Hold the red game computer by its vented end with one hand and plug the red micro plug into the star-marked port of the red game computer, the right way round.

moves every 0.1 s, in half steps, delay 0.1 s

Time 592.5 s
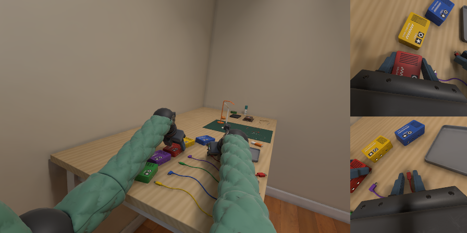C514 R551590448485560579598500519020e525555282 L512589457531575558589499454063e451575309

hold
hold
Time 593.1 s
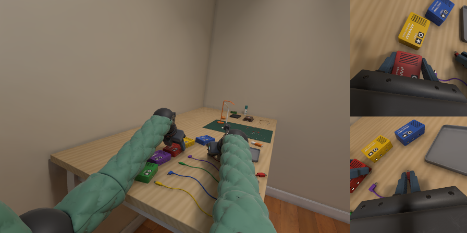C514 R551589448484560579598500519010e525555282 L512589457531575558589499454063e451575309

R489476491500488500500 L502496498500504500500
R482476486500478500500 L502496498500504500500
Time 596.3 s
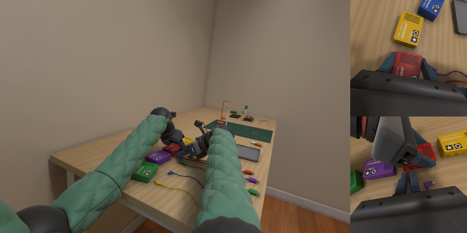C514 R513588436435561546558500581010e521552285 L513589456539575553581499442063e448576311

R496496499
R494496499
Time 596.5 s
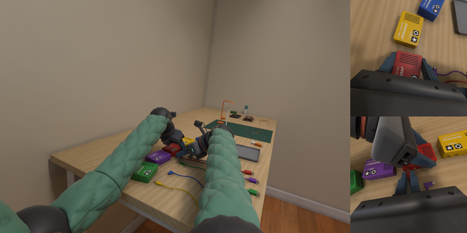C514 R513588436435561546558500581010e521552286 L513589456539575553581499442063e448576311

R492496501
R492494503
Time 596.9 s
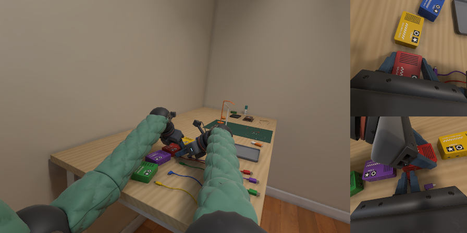C514 R512588437435561546558500582010e520551286 L512589457539575553581500442063e447576311

R485494506
R485496506
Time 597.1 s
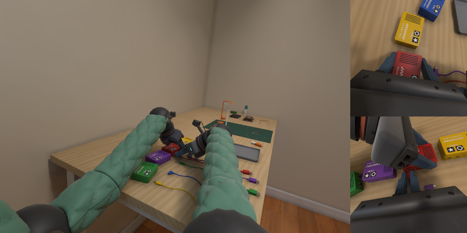C514 R511588437436561546558500582010e520551287 L512589457539575553581500441063e447576312

R483496506
R483494506
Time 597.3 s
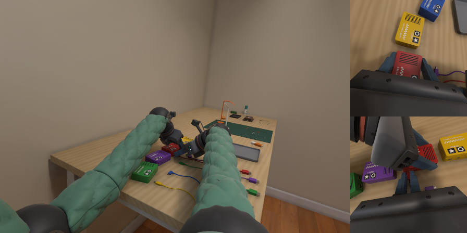C514 R511588437436562546558500582010e520550287 L512589457539575553581500441063e447576312

R485496508
R487494506
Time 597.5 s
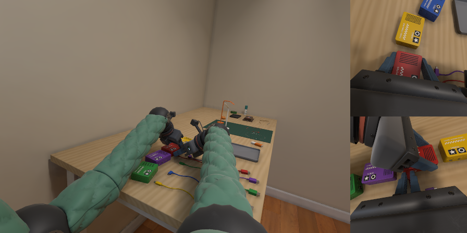C514 R510588438436562545558500582010e519550288 L512589457539575553581501441063e447576312

R487494506
hold
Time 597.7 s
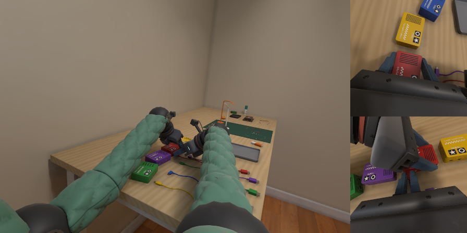C514 R510588438436562545558500581010e519550288 L512589457539575553581501441063e447576312

hold
hold
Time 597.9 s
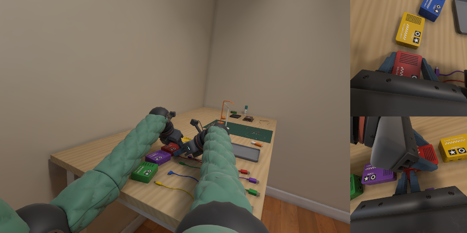C514 R510588438436562545558501581010e519549288 L512589457538575553581501441063e447576312

R496494499
R503496494
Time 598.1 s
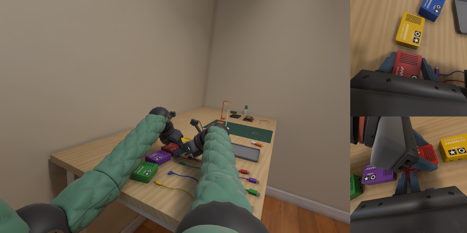C514 R510588438436562546558500581010e519550288 L512589457539575553581501441063e447576312

R507494491
R509494489
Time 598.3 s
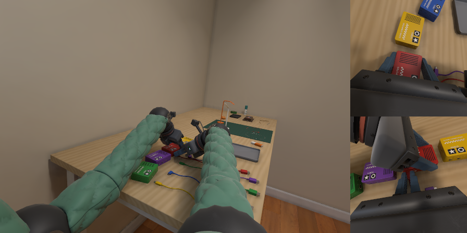C514 R511588437435561546558500582010e519551287 L512589457539575553581500442063e447576311

R509494491
hold
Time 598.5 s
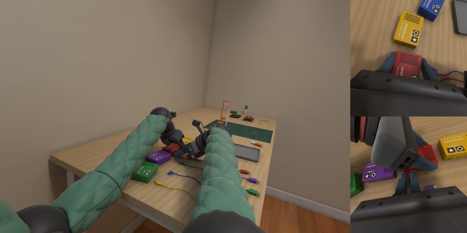C514 R512588437435560546558500581010e520552286 L513589456538575553582499442063e448576311

R503496494
hold
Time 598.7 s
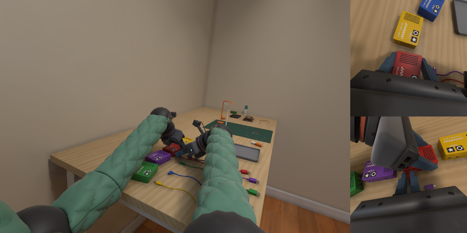C514 R512588437435560546558500581010e520552286 L513589456538575553582499442063e448576311

hold
R501494496
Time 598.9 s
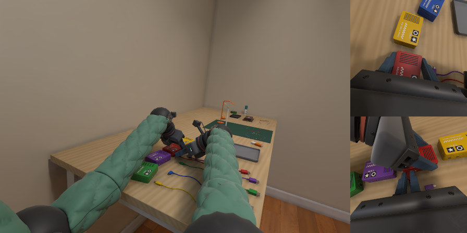C514 R512588437435560546558500581010e520552286 L513589456538575553582499442063e448576311

R499496496500500500511 L498496498500502502519
hold
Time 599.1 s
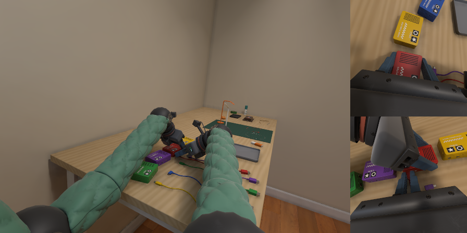C514 R512588437435560546558500581010e520552286 L513589456538575553581499442063e448576311

L500496498500500500500
hold
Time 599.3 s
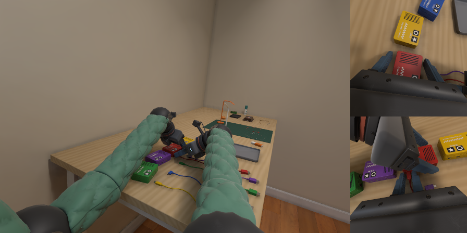C514 R512589437435560546558500581021e520552286 L513589456538576553581499442082e448576311

R501494496
R503488494 L499488494
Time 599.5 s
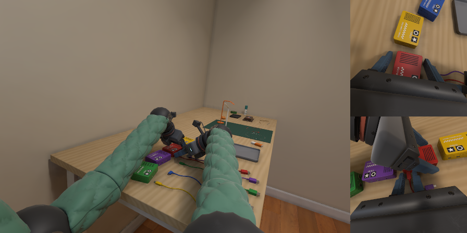C514 R512589437435560546558500581021e520552286 L513589456538576553582499442082e448576311

R509480491 L494480489
R518468484 L490466483
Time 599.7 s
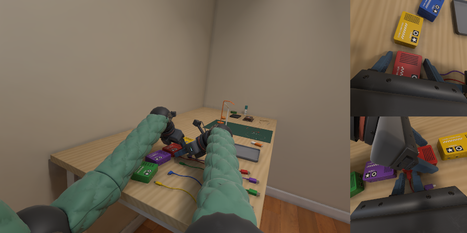C514 R512588436435560546558500581021e520552286 L512588456538575553582499442082e448576311

R527458476 L487454477
R535450471 L485446476
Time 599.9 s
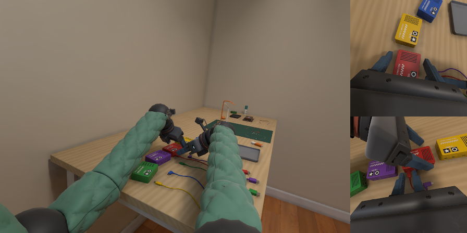C514 R514584435435560546558500581021e521553285 L511584454538575553582499442082e448576310

R542446468 L485442476
R544448466e537490493 L487444479
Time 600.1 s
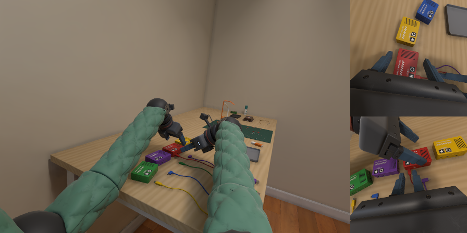C514 R520577431435560547558500581021e525555282 L509577451538575553582499442082e448577308

R544452464 L490452485
R535464473 L495466491
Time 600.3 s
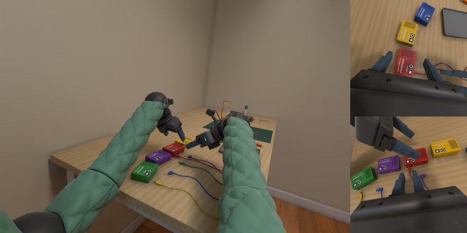C514 R525572427435560547558500581021e529557279 L508571449538575553581499442082e449577309

R520476483 L497478496e509486509
R507488491
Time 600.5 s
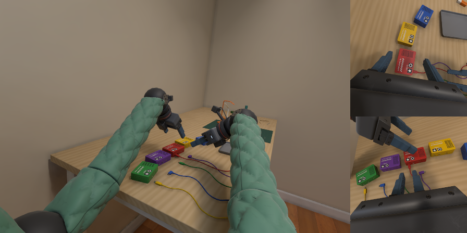C514 R527570426435560547558500581021e531557279 L508569449538575553582499442082e449577309

L500494498
L499496496
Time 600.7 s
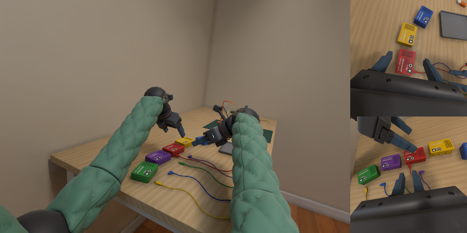C514 R528570425435560546558500581021e531557278 L507569449538576553582499442082e450576308

hold
hold
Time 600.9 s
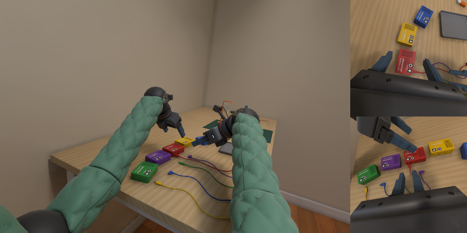C514 R528570425435560546558500581021e531557278 L507569449538576553581499442082e450576308

hold
hold
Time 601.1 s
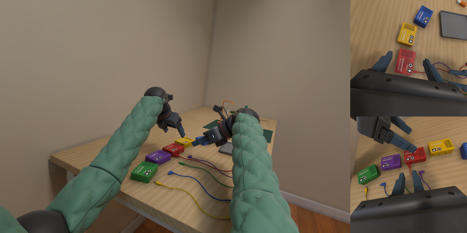C514 R528570425435560546558500581021e531557278 L507569449538576553581499442082e450576308

hold
L500496498
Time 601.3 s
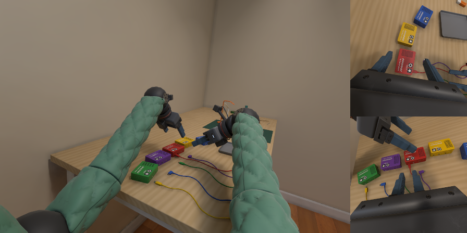C514 R528570425435560546558500581021e531557278 L508569449538576553581499442082e450576308

hold
hold
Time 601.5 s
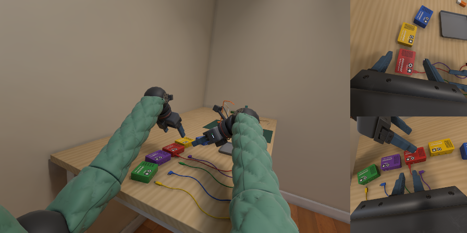C514 R527570425435560546558500581021e531557278 L507569449538576553581499442082e450576308

hold
hold
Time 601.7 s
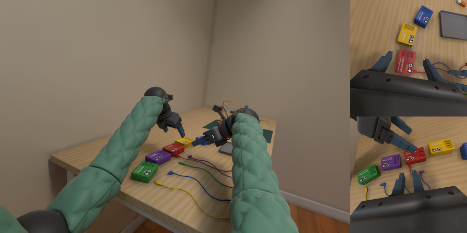C514 R527570425435560546558500581021e531557278 L507569449538576553582499442082e450576308

hold
hold
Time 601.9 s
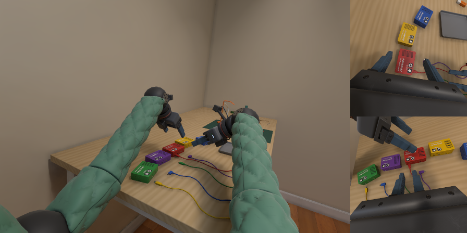C514 R527570425435560546558500581021e531557278 L507569449538576553582499442082e450576308

hold
hold
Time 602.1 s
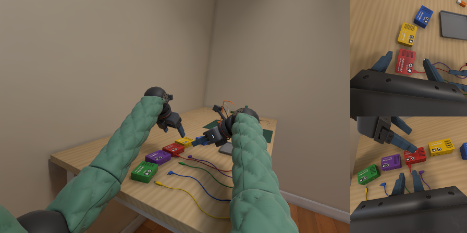C514 R527570425435560546558500581021e531557278 L507569449538576553582499442082e450576308

hold
hold
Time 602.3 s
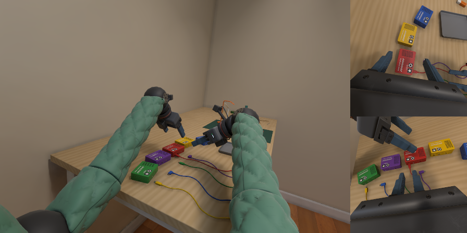C514 R527570425435560546558500581021e531557278 L507569449538576553582499442082e450576308

hold
hold
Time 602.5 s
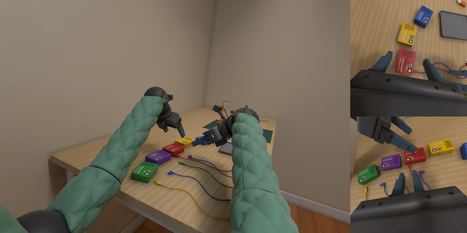C514 R527570425435560546558500581021e531557278 L507569449538576553582499442082e450576308

hold
hold
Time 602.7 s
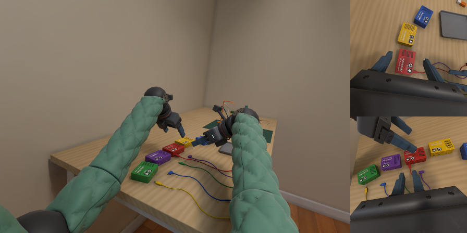C514 R527570425435560546558500581021e531557278 L507569449538576553582499442082e450576308

hold
hold
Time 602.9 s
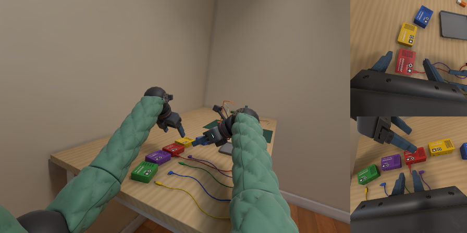C514 R527570425435560546558500581021e531557278 L507569449538576553582499442082e450576308

done
